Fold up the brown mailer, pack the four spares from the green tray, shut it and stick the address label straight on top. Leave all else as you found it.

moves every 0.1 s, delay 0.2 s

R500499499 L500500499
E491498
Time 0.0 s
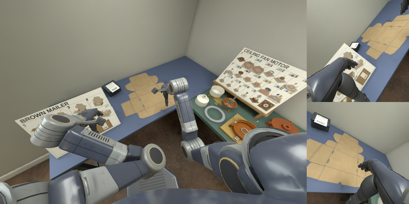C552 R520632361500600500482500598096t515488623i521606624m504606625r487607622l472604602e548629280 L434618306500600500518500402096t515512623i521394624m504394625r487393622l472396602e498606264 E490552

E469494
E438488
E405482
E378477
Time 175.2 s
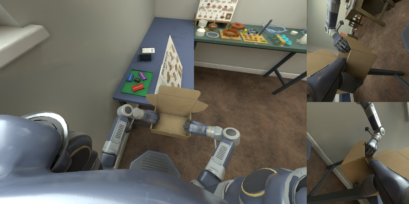C557 R557665305482587546404475511003t514534624i520552624m506553626r486555623l470558610e544630225 L503665322525587543408508538003t517463624i522444624m502446626r488447622l472442608e448630240 E512557

R499518499e500521500 L499519499e500520499
R499512499e500521501 L499514499e500521500
R500505499
hold
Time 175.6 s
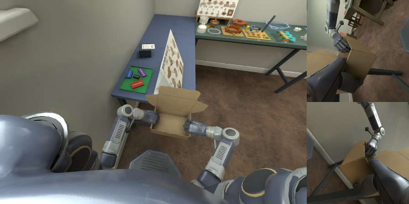C557 R557666305482587546404475511003t514534624i520552624m503553626r486554622l470558610e544630225 L502665322525587543408508538003t517463624i522444624m502446626r488447622l472442608e448630240 E512557

hold
hold
hold
Lt501473488i499511495m502508496r500504498
L500500500501500500500t500492498i500503499m501502499r500501499
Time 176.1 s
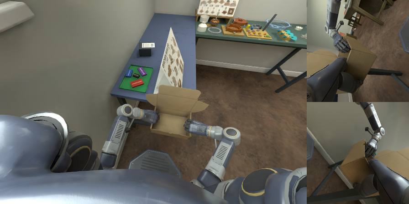C557 R557665305482587546404475511003t514534624i520552624m503553626r486554622l470558610e544631225 L502664321525587543408508538003t517463624i522444624m502446626r488447622l472442608e448631240 E512557

Lt500501500i500499500m500499500r500499500l500499500
L500499499501499500500t500502500i500498500m499498500r500498500l500497500
L500493498499497500500t500503500i500497500m499497500r500497500l500496500
Rl500496499 L499485496496496499500t500500499i500500499m500500499r500499500l500499500
L497471493492493499500t500505499i500494500m500493499r501492500l500495500
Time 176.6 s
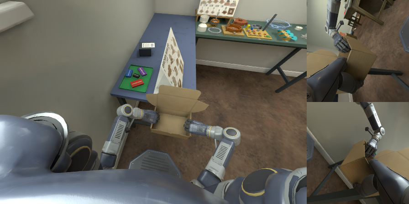C557 R557665305482587546404475511003t514534624i520552624m503553626r486554622l470558610e544631225 L503664321525587543408508537008t517466624i522441624m503444626r488445622l472441608e448631240 E512557

L495460491489491499500t499509500i500488501m500490499r500483501l500490501
L496458491489492500500m501489499r500486499l499492501
L495462493490493501500t499504501i499493501m501494500r499494499l500495500
Ri499480490m501489494l500500501 L491473498492490501500t499509500i498488500m501490500r500493499l501491500
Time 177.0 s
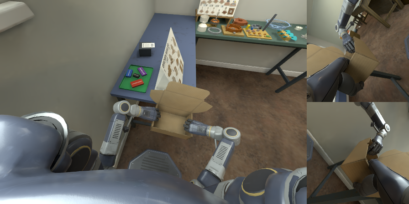C557 R557664305481587546404473510003t514535623i520554625m503553626r486553622l470555609e545631225 L501651318522591534404513526023t516472624i522432625m502435625r488432623l472431609e449631241 E512557

Rr501497499l503497500 L485483503493485500500t499516500i498479499m501484500r500488500l498484499
L481488506494481499500t500521500i498472498m501483500r500482500l499481496
Rt505534482i498480491r502494497l502496499 L479489507495479499500i500484499m501483499r500485499l498487495
L479490507495479499500i501500501m500487499r499492498l500498499
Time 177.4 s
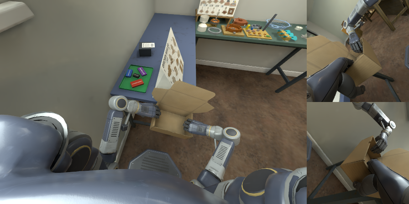C557 R556663305479586547404472509003t515536623i521555625m502554626r487554622l471553610e544631225 L498642316514596524401512509053t515485624i520413625m504419626r488416623l474407607e450632245 E512557

L478490508495478499500t500503500i501508501m499493498l499505503
L477490510495477498500i500509501m499499499r498507501l499509505
L475488511496476497500i499509501m499504499r497510501l499514507
Rt503529483i497476489r501493497l502494498 L472487512496475497500i499509501m498507500r495515502l498514507
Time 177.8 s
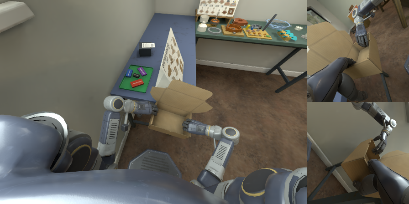C557 R554663305478585547405471508002t517539623i522557626m502556626r488555622l471554610e544631225 L492641317507598518401509487079t515497624i522403625m505401625r491394619l475394601e450632244 E512557

L470486513496474497500i498510501m497511500r492519503l497513506
R500499499500500501500t503525485 L500500499500500500500t500503500i496508502m497511501r490526505l498506503
R502499499t504524486 L502501499502503499500m494514501r488526506l500499500
Lt500503500m496511500r492522503l501496499
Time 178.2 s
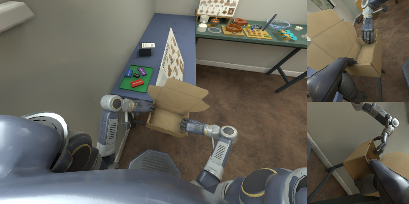C557 R552662306478586546404472507002t516545621i520563627m501561628r487560624l469559611e544631225 L488640317499600509406502466081t515497625i524405625m508396624r497386615l472408608e451632245 E512557

Rt504529484i499477490m503486493r501494498l503494498 Li500497500r494521502l502495498
Li501495499r494523502l502495498
L495498503m499505500r495521503l503497499
Rt501529484i493476489m502485492r501493497 L497498503t500499500i501497499m500502500r498509502l502500500
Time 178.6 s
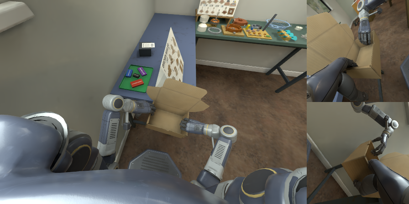C557 R551661306476585547405470505002t518541622i525559627m502557627r487556623l471556611e545631225 L490640316501600509404503472077t515500625i520410626m503406625r488398620l470409609e450632245 E512557

L500498502t500490501i500503501m501503501r499506502
L504498499t501478500i500510501m501507500
L509500496t501468498i499516501m501510500
L511501495t501476497
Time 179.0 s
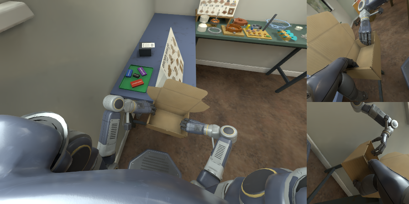C557 R551662306476585547405470505002t517541622i520559626m502557627r488556623l471555610e544631225 L491640316501600510405504470073t515495625i521408626m504406625r489397620l471409609e450632245 E512557

L510501495t499516499i500494499m500501500r499510501l502496499
L507501496m500498500r499510501l504494498
Rm503487494r500495498l501496499 Lr499511500
Lt500509500r500512500l505492497
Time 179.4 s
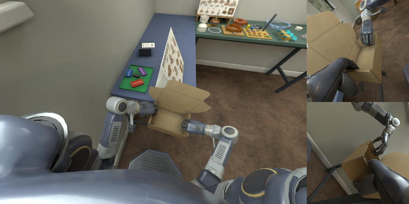C557 R553662306477585547404471506002t517539622i519557626m502555626r488554622l471554610e545631225 L494640315501599511406505467052t515481624i520416626m504412625r488401622l469413610e449631243 E512557

Lr500513500l506491497
Lr500514499l506490496
R498499500500501500500 Lr499515499l506489496
R498498500499500499500l500497499 L501499497r499516499l507488495
R498498500499499497500 L502498496r499517500l507487495
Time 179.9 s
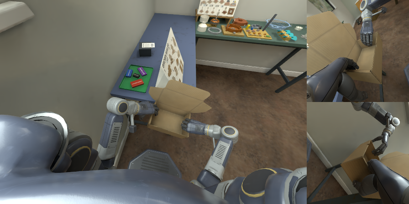C557 R553662306477585547405471506002t518539622i519557626m504555627r487554622l471553610e545631225 L495640315502599511406505466071t515497625i521410626m504410625r488403621l468413610e449631243 E512557

R498498500498499495500 L502497496r499518500l508487495
R498498500498499494500 L502496496r499519499l509486494
R498498500498498494500t502532483m501488494r501497499l499499500 L502495496r499520499l509485494
R498499501498498495500 L501496496r499521499l509484493
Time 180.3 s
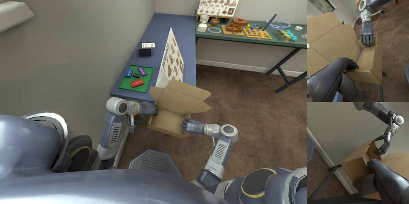C557 R553662306480587545403475505002t518539622i519557626m504555627r487554622l471552610e545631225 L495639314502599511406505466071t515497625i521410626m504410625r488404621l468413610e449631243 E512557

R498499501498499496500r500498500l502499499 L501497497l509484493
R498499500498500497500 L501498498r498523499l509483492
L501499498r498524499l509482492
Ll508481491
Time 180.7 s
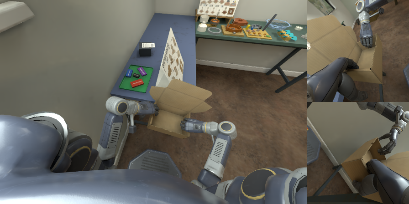C557 R552662306486590541401483503002t518539622i519557626m504555626r487552622l471551609e546631225 L495637313502599511406505467071t515497625i521410626m504410625r489404621l469413610e449632244 E512557

Lr498525498l508480491
Lt500501500i500498500m500499500r498525499l509480491
L501501498500501500500t500510500i500490500m500490500r497517501l508474486
Rt501533482m501490495 L501501497500499498500t500515499i500484499m500484500r496510504l507470482
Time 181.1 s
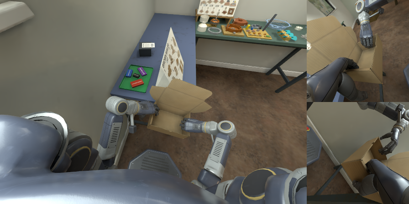C557 R552662306487591540401484503002t518538623i519557626m504554626r487552622l473550608e547631225 L495637313502599511406505467071t515497625i521410626m504410625r489404621l469413609e449632244 E512557

L502502495499496496500t500513498r496509504l507469482
L502503493499494495500r496511504l506472481
Rm500492496r501495498 L503504493500493495500r496514504l507475482
L503504493500493494500
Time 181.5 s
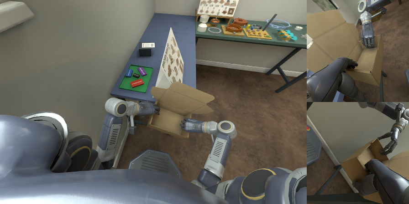C557 R552662306487591540401485504002t519538623i519557626m504554626r487551622l473550608e546631225 L495637313503599511407507463096t515509624i521397625m504397626r489398622l468405606e448631241 E512557

L502503495500492494500r500498500l503500500
Rt500531483m501492496r501494497 L502502495500491494500r502487497l501509508
L503502495500490494500r503486497l500511509
L502502496500490494500r502489497l500508506
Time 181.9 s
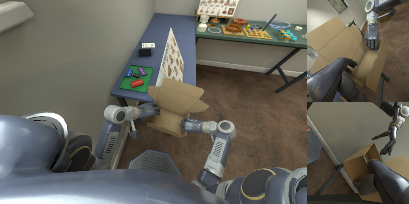C557 R552662306488591540401485503001t518540622i519558626m502555626r487552622l473550609e547632225 L497639311512599511414516451096t515512623i521394624m504394625r485409625l471381591e445628231 E512557

Rl499499500 L502501496500491494500l500506504
L502501496500491494500
L502501497500492495500
L502501497500494496500l500502501
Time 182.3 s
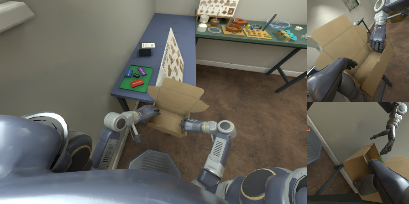C557 R552662306488591540401485503001t518540622i518558626m502555626r487551622l472550609e547632225 L498639309519597513424523439096t515512623i521394624m504394625r488394622l472393600e442624222 E512557

L501501498500496497500
Ll500500501
Rt500531483i501476489l499500500
hold
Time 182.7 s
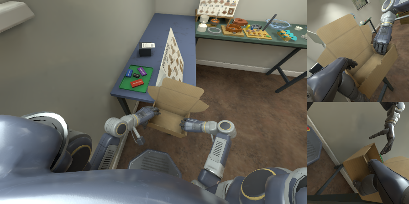C557 R552662306488591540401485503001t518540622i518558626m502555626r487551622l471550609e547632225 L499640308523596515432527432096t515512623i521394624m504394625r488393622l472396602e441620216 E512557

hold
Ri499478490m502493497r501495498
hold
Rt499531483i497480491m501492496l501499500
